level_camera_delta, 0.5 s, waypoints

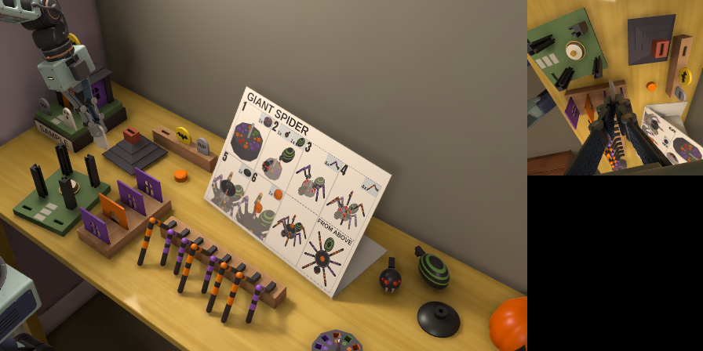R -376 941 1173, 29 94 -16, 53 -2 84, 4. Base. Camera 1131, 0 68 73, 100 0 0

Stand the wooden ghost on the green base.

R421511390499494501496 B500500500
